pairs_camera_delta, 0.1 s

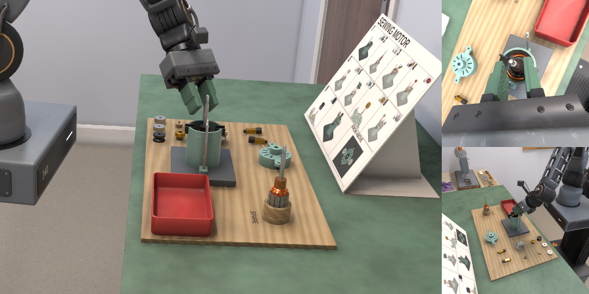R -35 -81 1393, 33 91 -25, -82 15 -55, 25. Base. Camera 1409, 8 -92 -39

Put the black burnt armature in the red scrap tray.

position x=+4 y=+11 z=-2 rotation rx=+0.1 ry=-0.2 rz=+0.0 | base forward=+0 left=+0 turn_left=+0.0
